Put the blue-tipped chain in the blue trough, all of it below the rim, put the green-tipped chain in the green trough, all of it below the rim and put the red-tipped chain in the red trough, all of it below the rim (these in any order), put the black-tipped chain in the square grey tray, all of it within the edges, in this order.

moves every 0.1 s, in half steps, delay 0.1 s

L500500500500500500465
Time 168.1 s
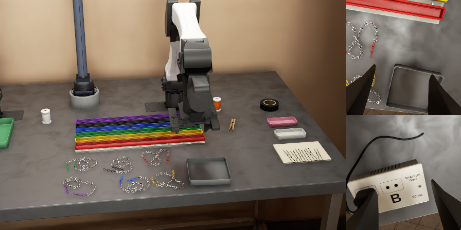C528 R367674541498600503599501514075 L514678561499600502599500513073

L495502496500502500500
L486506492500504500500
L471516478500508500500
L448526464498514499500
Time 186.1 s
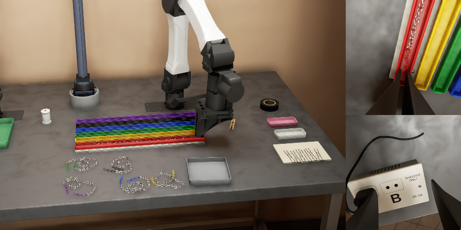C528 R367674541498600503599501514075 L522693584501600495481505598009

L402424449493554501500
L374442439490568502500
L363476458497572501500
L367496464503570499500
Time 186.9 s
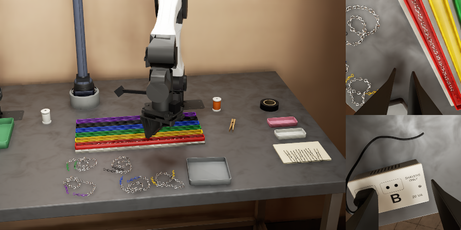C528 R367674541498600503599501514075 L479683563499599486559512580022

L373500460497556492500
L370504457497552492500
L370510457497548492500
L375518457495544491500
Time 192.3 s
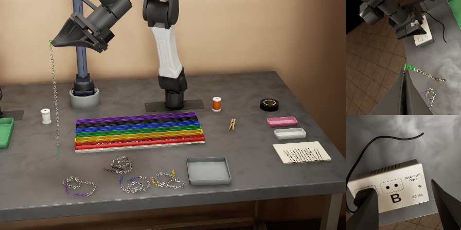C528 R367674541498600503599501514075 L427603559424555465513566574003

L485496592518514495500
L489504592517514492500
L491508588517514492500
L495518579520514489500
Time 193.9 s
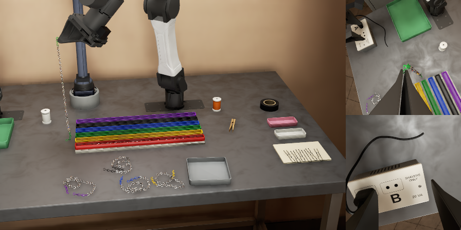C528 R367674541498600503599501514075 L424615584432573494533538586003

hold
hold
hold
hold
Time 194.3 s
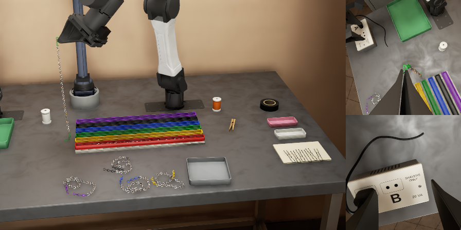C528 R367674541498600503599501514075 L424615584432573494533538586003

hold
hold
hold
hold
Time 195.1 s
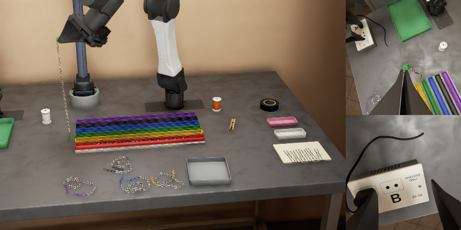C528 R367674541498600503599501514075 L424615584432573494533538586003

hold
hold
hold
hold
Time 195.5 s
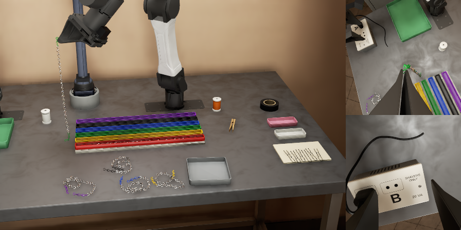C528 R367674541498600503599501514075 L424615584432573494533538586003

hold
hold
hold
hold
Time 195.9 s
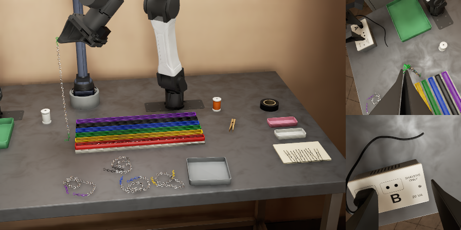C528 R367674541498600503599501514075 L424615584432573494533538586003

hold
hold
hold
hold
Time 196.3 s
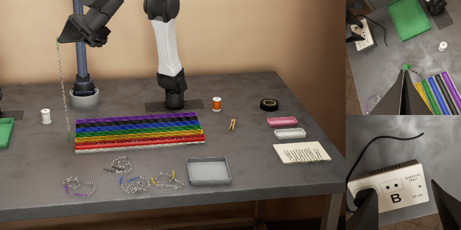C528 R367674541498600503599501514075 L424615584432573494533538586003

hold
hold
hold
hold
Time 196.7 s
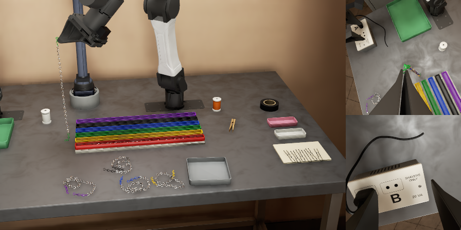C528 R367674541498600503599501514075 L424615584432573494533538586003

hold
L503496503
L505496502
L511496505500498500500
L516496507500496500500
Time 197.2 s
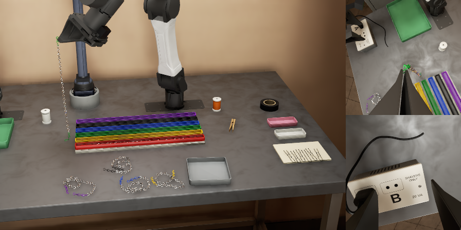C528 R367674541498600503599501514075 L424615584432573493532538586003

L524492506499494502500
L526486505497494503500
L526478505494494504500
L526472505491494505500
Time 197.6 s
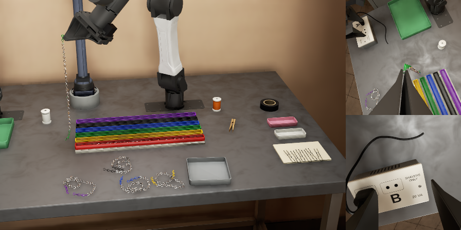C528 R367674541498600503599501514075 L429613585432572490529540587003

L528470506491492505500
L531474505493492506500
L539494507497490503500
L550516505501486498500
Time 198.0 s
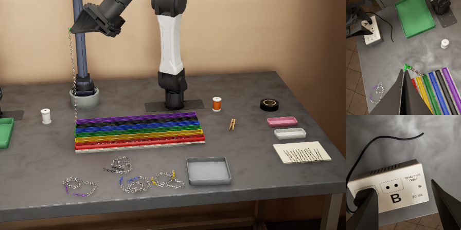C528 R367674541498600503599501514075 L435609586431570483523544587003

L566540510504482491500
L579556509503478484500
L592572511502476477500
L599584510502476472500
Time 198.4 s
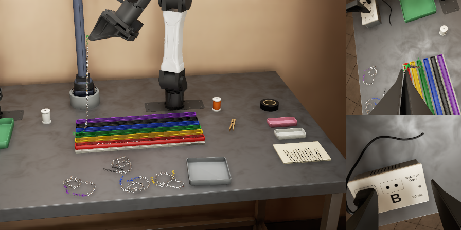C528 R367674541498600503599501514075 L452621588443578476514539591003

L601592510501476470500
L601598510501474470500
L600598512502474470500
L601598510504474471500
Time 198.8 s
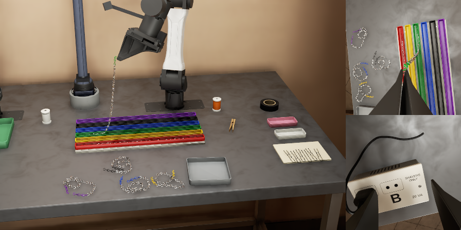C528 R367674541498600503599501514075 L471640591464588470506535594003

L599596510510476469500
L596596511516476470500
L595598512519476471500
L593600513519478471500
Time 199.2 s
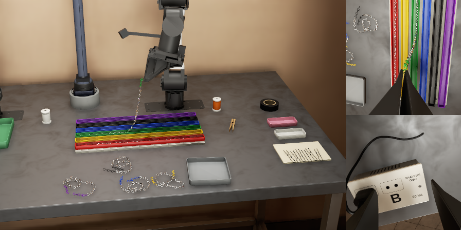C528 R367674541498600503599501514075 L487656593484595475498525597003

L588604514517480472500
L580604512512484473500
L568600511509488475500
L555592510505494478500
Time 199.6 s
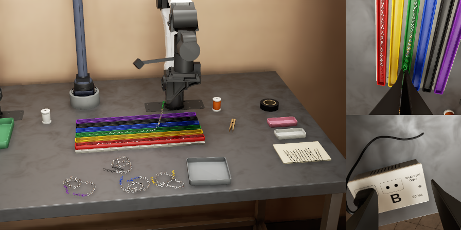C528 R367674541498600503599501514075 L502675595504598482492518598003

L545578507507496484500
L539566507510498487500
L537548506509496489500
L536534508509492491500
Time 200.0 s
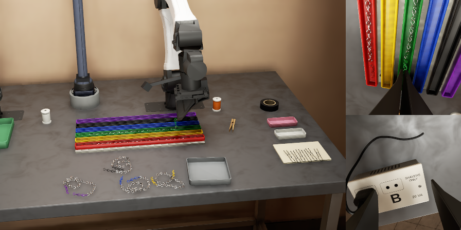C528 R367674541498600503599501514075 L511688596515598488491514599003

L539524507508490493500
L540520509510488493500
L538518508509488495500
L535516509509490495500
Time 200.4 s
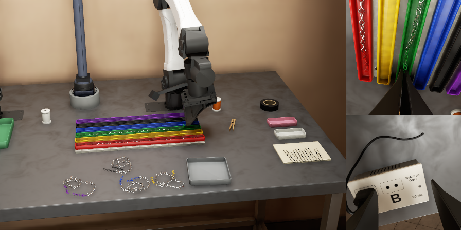C528 R367674541498600503599501514075 L518692597519598493484510598003

L530512507506492496500
L524508504506494496500
L515504500
hold
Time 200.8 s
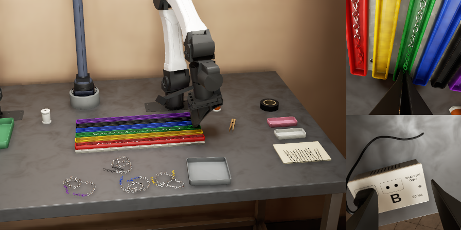C528 R367674541498600503599501514075 L522694598521598498480506598003

hold
hold
L505498498499500497510
L505498498499500497509
hold
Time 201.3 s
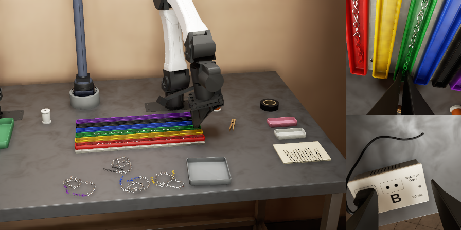C528 R367674541498600503599501514075 L522693598522598498481507598008

L504500502
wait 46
L502496501
L502488501
L497472492501506498500
L488450477501518498500
L475436458500538500514
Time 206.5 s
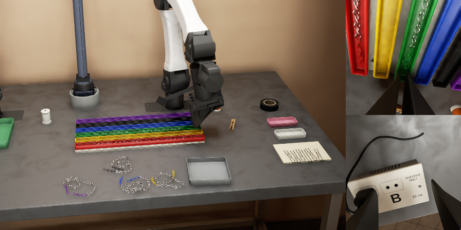C528 R367674541498600503599501514075 L521693598522598501484503599008

L460426434498564504500
L444422411494590508500
L425420385487612514500
L419434360476610520500
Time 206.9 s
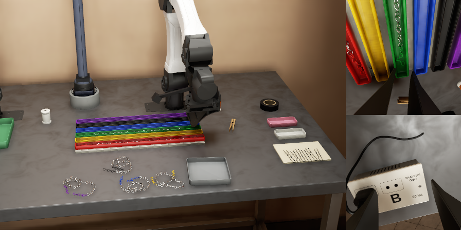C528 R367674541498600503599501514075 L515685587522598497528497596022

L427482414503602512500
L435510444517596506500
L436508443517596501500
L437498434511596500500
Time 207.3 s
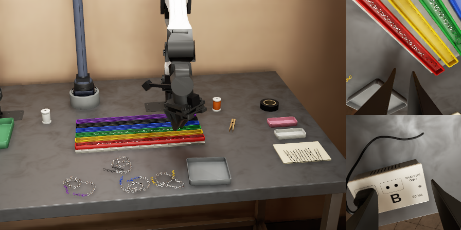C528 R367674541498600503599501514075 L501683570511599489585497553022

L439494431506596501500
L440496429506594501500
L440500429507594499500
L439504426507594499500
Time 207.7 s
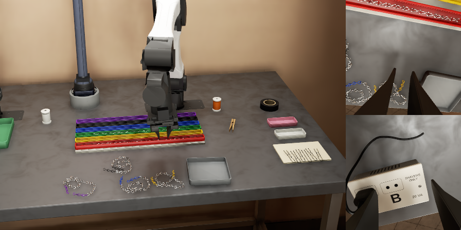C528 R367674541498600503599501514075 L491682557504599486600496501022

L437506425505594498500
L437512425505594498500
L438520428503594497500
L443530437503584499500
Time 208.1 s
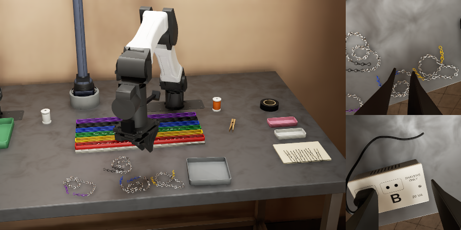C528 R367674541498600503599501514075 L479684542497599487582495443022

L451538447503570499500
L463538461502550501500
L478532477500528500500
L489520491
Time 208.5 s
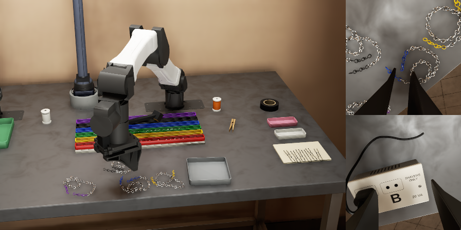C528 R367674541498600503599501514075 L472691534494599489557495418022

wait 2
L496504500
hold
L495512498502496501493
L491524496503484503500
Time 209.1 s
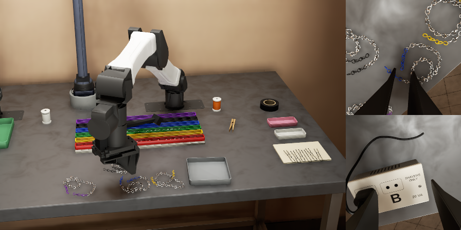C528 R367674541498600503599501514075 L472691534493599488557494418022

L488530497502480505500
L487530499500484504500
L491526500499492502500
L499524502
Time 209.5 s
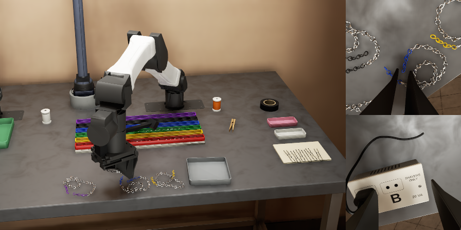C528 R367674541498600503599501514075 L470696533492599488565496424015

L501520503502498501500
L500518500
L496514500
L496514500500500500485
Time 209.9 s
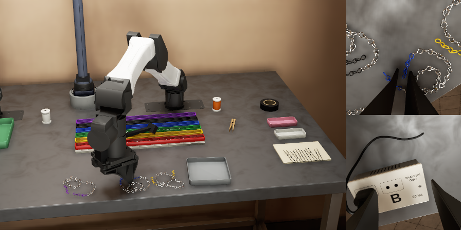C528 R367674541498600503599501514075 L470698533492599488566496425015

hold
hold
L502514496500498500500
hold
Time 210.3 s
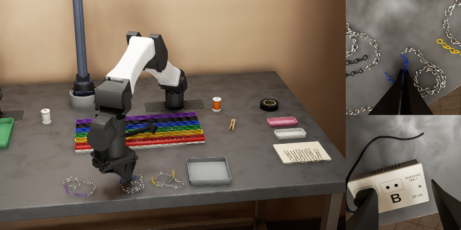C528 R367674541498600503599501514075 L470698533492599488566496425004

hold
hold
hold
hold
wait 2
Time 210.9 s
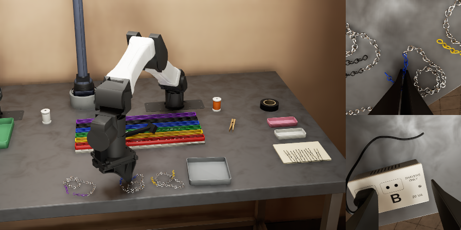C528 R367674541498600503599501514075 L470698533492599488566496425004

hold
L499508497
L499498497
L501474494497496503500
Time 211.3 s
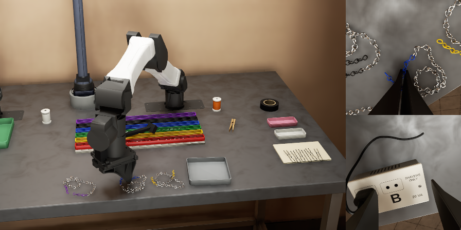C528 R367674541498600503599501514075 L470698534492599488566496425004

L497448492493492506500
L492416490484486510500
L491388487477476518500
L493368486472464527500
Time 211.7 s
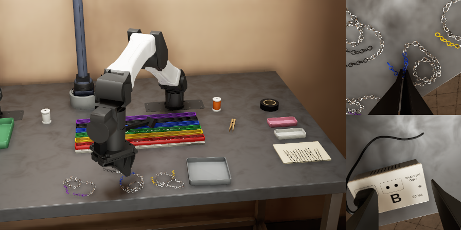C528 R367674541498600503599501514075 L469688532489598483571495430004

L499362488472452533500
L503364493476446539500
L505370498480442544500
L504374502482444549500
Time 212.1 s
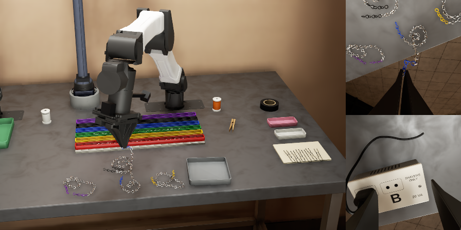C528 R367674541498600503599501514075 L469663530477589460589503455004

L503372503483444552500
L501368503483448552500
L500368500484452554500
L497368503483458556500
